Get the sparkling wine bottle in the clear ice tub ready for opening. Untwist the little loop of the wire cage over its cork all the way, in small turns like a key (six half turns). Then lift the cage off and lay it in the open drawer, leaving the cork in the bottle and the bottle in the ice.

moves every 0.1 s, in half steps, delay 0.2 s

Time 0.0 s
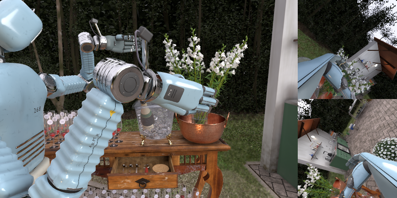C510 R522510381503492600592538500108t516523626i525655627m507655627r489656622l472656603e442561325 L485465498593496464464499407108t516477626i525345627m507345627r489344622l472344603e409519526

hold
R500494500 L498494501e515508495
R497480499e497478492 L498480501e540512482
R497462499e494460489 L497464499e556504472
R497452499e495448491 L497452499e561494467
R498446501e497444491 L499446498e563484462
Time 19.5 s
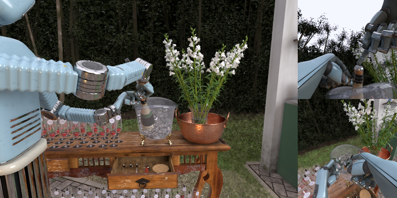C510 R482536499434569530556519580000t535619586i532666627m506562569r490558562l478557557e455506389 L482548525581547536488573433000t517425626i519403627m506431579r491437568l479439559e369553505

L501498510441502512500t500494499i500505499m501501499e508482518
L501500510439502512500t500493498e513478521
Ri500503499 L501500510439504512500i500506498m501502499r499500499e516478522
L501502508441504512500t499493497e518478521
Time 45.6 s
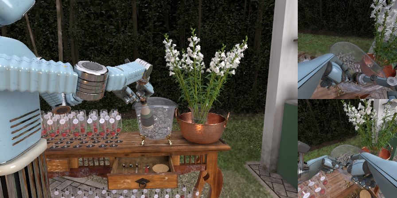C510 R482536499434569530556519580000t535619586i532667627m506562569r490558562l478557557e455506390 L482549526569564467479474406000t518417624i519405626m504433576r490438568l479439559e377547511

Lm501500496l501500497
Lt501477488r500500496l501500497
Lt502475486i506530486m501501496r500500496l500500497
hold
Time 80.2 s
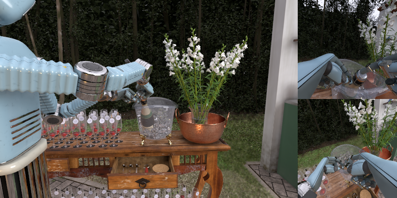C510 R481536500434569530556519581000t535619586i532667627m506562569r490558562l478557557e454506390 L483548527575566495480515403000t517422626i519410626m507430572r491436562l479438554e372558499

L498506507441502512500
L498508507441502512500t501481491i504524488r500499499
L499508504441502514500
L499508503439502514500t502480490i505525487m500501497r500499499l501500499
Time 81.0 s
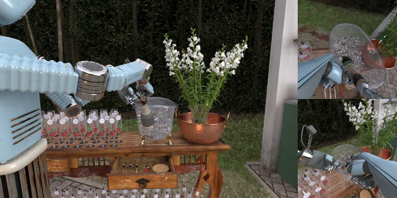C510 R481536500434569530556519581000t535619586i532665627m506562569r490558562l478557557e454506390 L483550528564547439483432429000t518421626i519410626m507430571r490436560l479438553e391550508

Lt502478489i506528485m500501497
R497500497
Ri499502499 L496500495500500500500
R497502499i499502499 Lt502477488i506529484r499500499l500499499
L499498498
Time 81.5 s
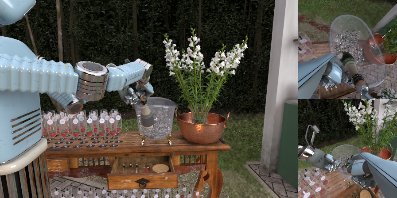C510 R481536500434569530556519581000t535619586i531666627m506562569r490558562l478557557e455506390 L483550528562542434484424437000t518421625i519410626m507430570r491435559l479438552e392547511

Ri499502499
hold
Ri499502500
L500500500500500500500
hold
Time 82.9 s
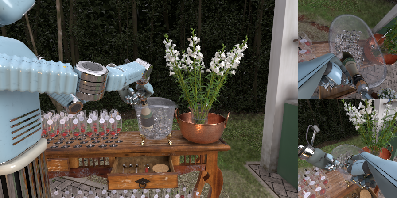C510 R481536499434569530556519581000t535619586i531667627m506562569r490558562l478557557e455506390 L483550528562542434485423437000t518425625i519407627m507430569r491436558l477437551e392546511

L500500500t499501500m500500507r500503507l501501505
Ri500502498 Lt499497500i499498500m500500507r500501508l502501507
R499500503i500501498 L497496499506500498500m500500506r500499505
L494492496514500497500m500500503r499499504l502501504
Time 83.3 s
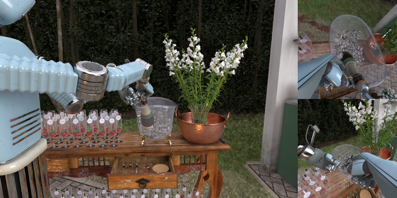C510 R481536499434569530556519581000t535619586i531668627m506562569r490558562l478557557e455506390 L483550527562542434485423437002t517430626i517393628m507431576r491437564l478439557e392547511

R498500501 L494492494524500496500m500500502r499500503l501500503
Ri500500501 L494494494535500492500m500500502r499500503
Ri500502500 L494496494551498489500r500500502l501500501
Ri500500501 L493496492565498486500
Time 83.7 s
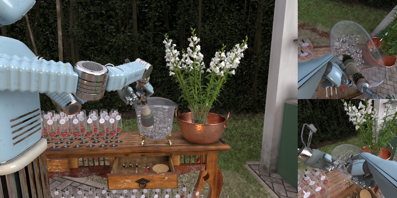C510 R481536500433569529556520580000t535619586i531667626m506562569r490558562l478557557e454506390 L482549527564549440483433427000t516428626i517393628m507431580r490437570l479439562e390547511

Ri500501499 L495496491571500484500
L495496491573500486500l501500500
L494498489575498485500e445520476
Ri501501500 L496500489575498483500e450522471
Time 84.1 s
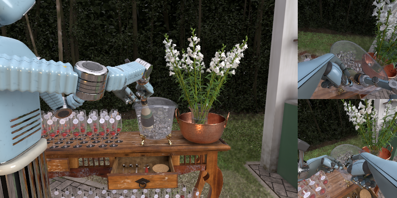C510 R481536500433569529556520580000t535619586i531667627m506562569r490558562l478557557e455506390 L481549527569565470479478405000t516427626i517393628m507431581r491437571l479439562e379551508

L498500488575498483500e457528462
Ri501500500 L499502490577496484500e466530457
L499506490577496484500e473526458
L501510489578496486500e484520465
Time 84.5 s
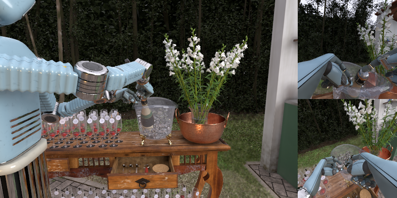C510 R481536499434569529556520580000t535619586i532667627m506562569r490558562l478557557e455506390 L481548526577563509482535408000t516427626i517393628m507431581r491437571l479439563e369556501

L503512490578496486500e500512481
Ri500500501 L504514492577496484500e517504501
R500502500 L506512492571498486500e530496515
L506508494562500489500
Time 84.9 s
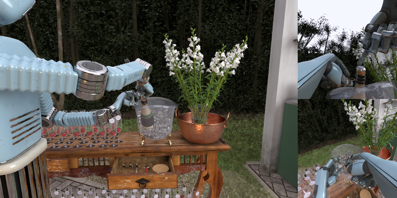C510 R481536500433569529556520580000t535619586i532667626m506562569r490558562l478557557e454506390 L481549526581540543490582443000t516427626i517393628m507431581r491437571l479439563e365560494

L506506498549498490500
Ri499501499 L504506501535498492500
Ri499502498 L504502501521500495500
R498502501 L501500502508500499500
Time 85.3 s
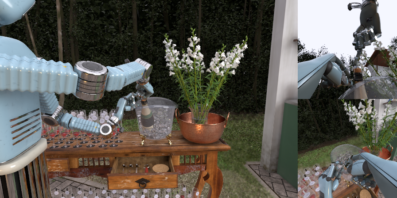C510 R481536500434569530556520580000t535619586i533667628m506562569r490558562l478557557e454506390 L482549525583511555498599483000t516427626i517393628m507431581r491437571l479439563e372559498

Ri499501499
hold
Lt499499500i499500500
Ri499500500 L501500502t499494500i500504500
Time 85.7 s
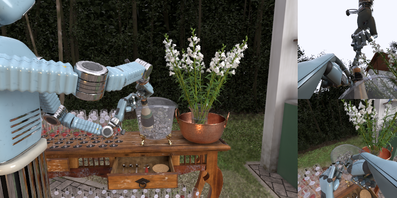C510 R481536500434569530556520580000t535619586i532667627m506562569r490558562l478557557e454506390 L483549525583507556499599489000t516427626i517393628m507431581r491437571l479439563e375559499

L503500501
Lt500494500
Lt500496499i501504500
Lt500500499i501504500
Li500504500
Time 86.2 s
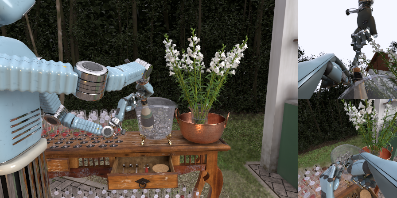C510 R481536500434569530556519581000t535619586i532667627m506562569r490558562l478557557e454506390 L483549525583507556499599489000t516425627i517396628m507429581r491437571l479439563e375559499

Lt499505501i500504500
Li500505500
hold
Li500505500
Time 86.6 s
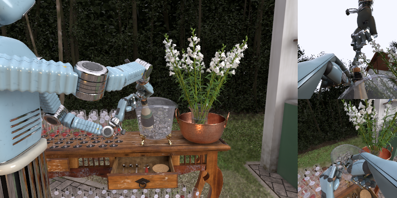C510 R481536500434569530556519581000t535619586i532667627m506562569r490558562l478557557e454506390 L483549525583507556499599489000t517428627i517400628m507430581r491437571l479439563e375559499

Lt499494498i500501499
Lt500492498i501502499m500501497r500500497l501500497
Ri499500501 Lm500501496r500500496
Lm500501496l501500496
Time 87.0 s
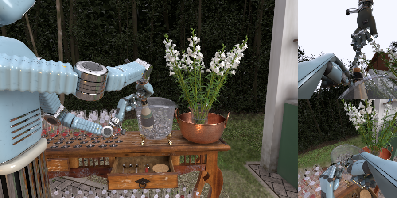C510 R481536500434569530556519580000t535619586i532667627m506562569r490558562l478557557e454506390 L483549525583507556499599489000t516427627i518402628m507430581r491437571l479439563e375559499

Lt499495498i500504499m500501496r499500497l501500497
Ri499500500
Ri499502499 L500500500t499495498i500505498m500502497
Lt500495498i501506498
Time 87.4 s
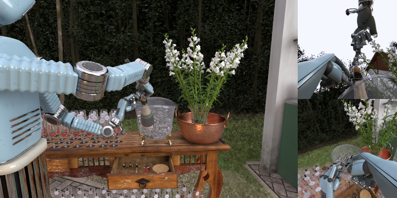C510 R481536500434569530556519580000t535619586i532667628m506562569r490558562l478557557e454506390 L483549525583507556499599489000t517424626i518404627m507429579r491437567l479439558e375559499

Ll501500500
Ri499502498 Lt500495498i501506499m501502497
Lt499494498
Li500506499
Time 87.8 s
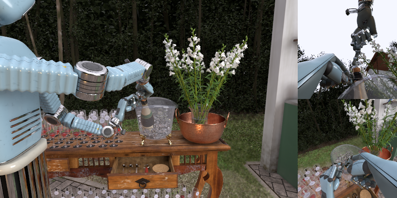C510 R481536500434569530556519581000t535619586i532667628m506562569r490558562l478557557e454506390 L483549525583507556499599489000t517422626i519406626m506429579r490437566l479439558e375559499

Ri499500499 Lt499493498i500507498
Lm500502497
R500500500 Lt499492497i501508497r500499499l501500499
L497500499
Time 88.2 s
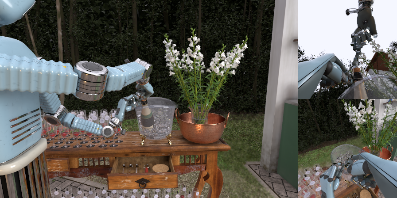C510 R481536500434569530556519581000t535619586i532667626m506562569r490558562l478557557e454506390 L483549525583507556499599489000t517421626i518407626m507429578r490437566l479439558e375559499

R500502500i499499501 Lt500491497i502509497
Ri499498501 Lt499491497i502510497r500500499
Lm500502497
Ri499499501 L499500498t499490496i501511496l501500499
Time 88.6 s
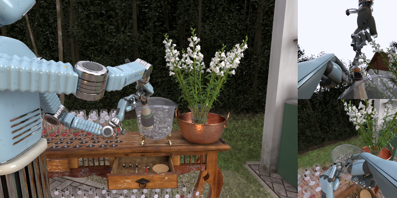C510 R481536500433569530556520581000t535619586i532667626m506562569r490558562l478557557e454506390 L483549525583507556499599489000t518421626i519407626m507429578r491437565l479439557e375559499

Lr499499499
Lt499489495i502512495
Li502513495r499499499
Li503514495m500502497l501500499
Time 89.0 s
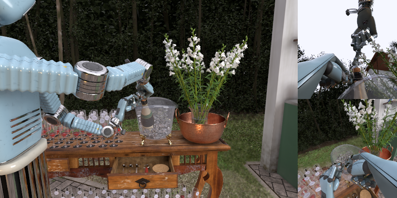C510 R481536500434569530556519581000t535619586i532666627m506562569r490558562l478557557e454506390 L483549525583507556499599489000t518420626i518407626m507428577r491437565l479439556e375559499

Lt500488495r500500499
Ri499500501
Lt500487495i501515494m501502497r500500499
hold
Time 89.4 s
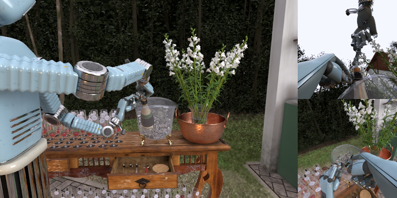C510 R481536500434569530556519580000t535619586i532666627m506562569r490558562l478557557e454506390 L483549525583507556499599489000t517420626i520407626m506428577r491437564l479439556e375559499

L498498501492500501500t500486494i501516494r499499499l501500499
Ri500501499 L499496503480500503500t500483493i504519493r499499498
Ri500502499 L499494504467502507500
L499492504456502509500t500482492i500520492m500502497
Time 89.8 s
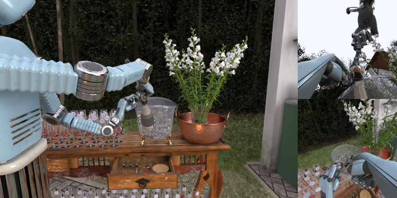C510 R481536500434569530556519580000t535619586i532666628m506562569r490558562l478557557e454506390 L483549525583510555498599485000t518420626i522408626m507427576r491437563l479439555e375559499

L498494507451502510500t500480491i503521491l501500499
L500494506450502509500
Ri499500499 L500494506450502509500
L500496506453502510500t501480491i504523490r500499499
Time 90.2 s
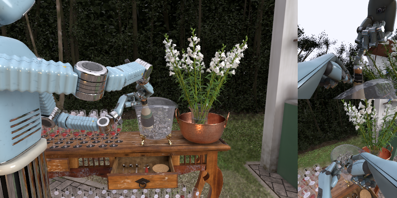C510 R481537500434569530556520581000t535619586i532667628m506562569r490558562l478557557e454506390 L483549525582533547492588453000t518419626i519408627m506426575r490437562l479438554e369561495

R498500501i499501498 L501496508453502510500e497500499
R498502501 L499496509450502509500t501479490i504524489m501502498l500500499e504494511
L499498509450502509500e510492518
Ri499500500 L501500508453502510500t501477489i505525489m500502497r499499499e515490520
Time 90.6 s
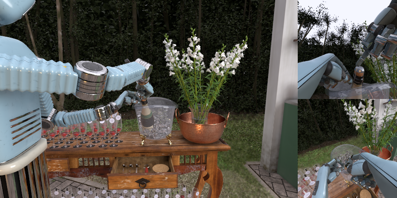C510 R481536500433569529556520581000t535619586i532667626m506562569r490558562l478557557e454506390 L483548526580553529486564424000t517420626i518408627m507426575r491436561l479438554e367562492

Ri499499501 L500500506461502509500e515488520
L499500504470502506500i505526488r500500499l501500499
L499502503484502503500t501476489i505527487r500500499
L498502501494500502500
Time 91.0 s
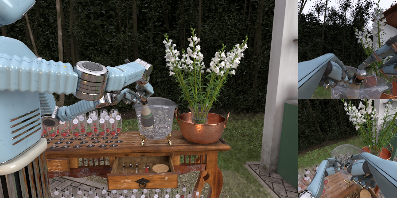C510 R481537500434569530556520581000t535619586i532667626m506562569r490558562l478557557e454506390 L483548526577564509481536409000t517419626i519407627m506426574r490436560l478438553e370560496

Ri499500500 L497502499498500501500t502475488i506528486
hold
R497500499 Lt502474487i506530485m501503498r500499499l500500499
R494486489i499500501 L498502501502500499500
R494468477i499500501e518476466 L497502499504500499500
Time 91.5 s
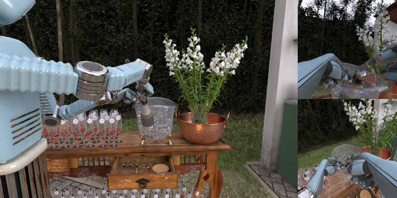C510 R481537500434569530556519581000t535619586i532666627m506562569r490558562l478557557e454506390 L483548526576564506481531407000t517419626i518407627m506425574r490436560l479438553e371560497

R497458461500504500500e527474449 L497502499506500500500t502473486i506531484r499500499
R505460446500508500500i501500500e527478432 L499502498506502500500
R513464428501512502500 L497502499506502500500t502473486i506532483m500502497l501499499
R521466413501516502500 L497502499506500500500
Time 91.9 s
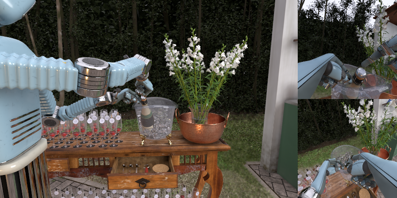C510 R481531495434569530557520580000t535619586i531667627m506562569r490558562l478557557e458503383 L483549526577564509482535408000t517419626i518407627m507425574r490435559l478438552e370560496

R526470402500520500500e515494402 L497502499506500500500
R526468402500520500500e507492403 L499502498508500497500
R526468402499520503500e501490409 L499502498508500497500
R526468402499520503500e496486413 L499500498506500500500
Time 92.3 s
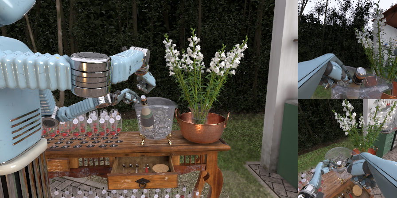C510 R485524478439569539567519572000t535619586i532667627m506562569r490558562l478557557e463500363 L483549526577563512482539410000t517419626i519407627m506425574r490436558l478437551e369561495

R526470402500518500500
R526470402500518500500 L499498498
R527468404500520500500 L499496496500502500500
R527468404501520502500 L498494494
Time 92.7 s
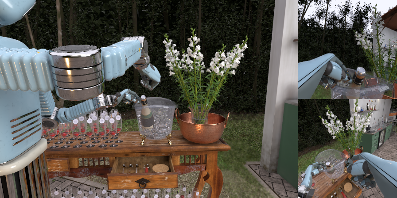C510 R491518457445569548577520561000t535619586i532667627m506562569r490558562l478557557e462498343 L483549526578561515483544412000t517418626i519407627m506425574r490436558l478437551e369561495

R526468402501520502500 L497490492
R525468401498520501500e470476432 L497488491
R523468406500518500500e468476437 L494486489
R521472419500516500500 L496492495e499496504
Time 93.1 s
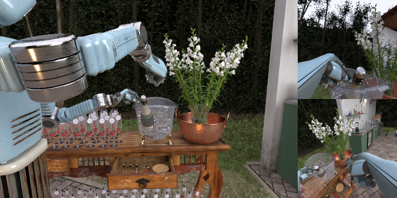C510 R498511437453568556586520548000t535619586i532667627m506562569r490558562l478557557e457495326 L483548526577561515483544412000t517418626i519408627m506425574r490436558l478437551e369561495

R517482439498512501500 L497494497
R510488461498508501500 L499494496
R504490480500504500500
R501496491
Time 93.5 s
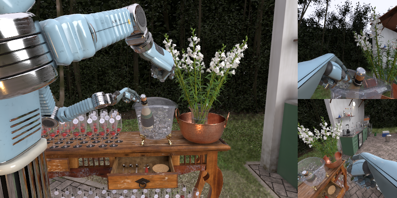C510 R503506419460569561591520537000t535619586i532667627m506562569r490558562l478557557e451492314 L483546524578561515482544412000t517418626i519408627m506425574r490436558l478437551e369561495

hold
L498498501
L497498499
L496488493
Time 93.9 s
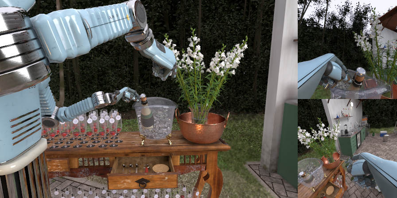C510 R504505417461568562592520535000t535619586i532667627m506562569r490558562l478557557e450491313 L483546524578561515482544412000t517418626i519408627m506425574r490436558l478437551e370561495

L495478485
L494472481
L494470481
L494470481
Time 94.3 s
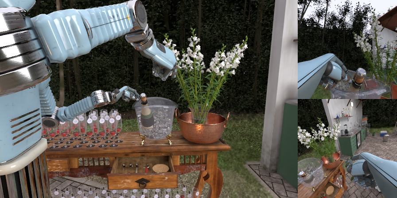C510 R504505417461569562591520535000t535619586i532667627m506562569r490558562l478557557e450491313 L482543522578561515482544412000t517418626i519408627m506425574r490436558l478437551e370561495

L494474483e509496508
L497486491e506496506
hold
hold
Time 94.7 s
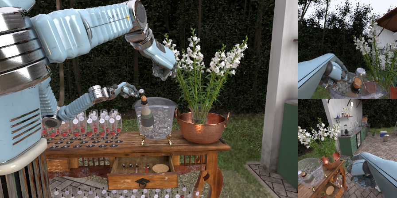C510 R504505417461569562591520535000t535619586i532667627m506562569r490558562l478557557e450491313 L481537519578561515482544412000t516418626i519408627m506425573r490436558l478437551e373561496

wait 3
L499498498
R498500501 Lt504474486r500499499
hold
L500500500
